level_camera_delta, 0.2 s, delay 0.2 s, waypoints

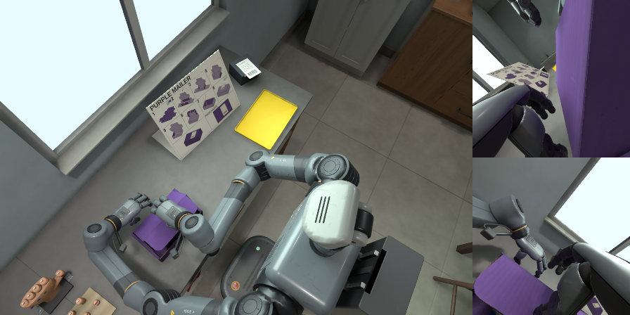R -176 1023 263, -15 98 13, -76 -20 61, 68, tips 17 5 124, 27 89 125, 6 89 125, -16 89 121. L -297 1173 327, 19 94 29, -52 34 -78, 57, tips 17 -10 124, 27 -83 125, 6 -83 125, -16 -84 121. Camera 1232, 6 90 44, 100 -6 0

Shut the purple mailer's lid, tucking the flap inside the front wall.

R500509502500500500499t500501500i500500500m500500500r500500500 L506503493500500500501t500500500i500500500m500500500r500500500
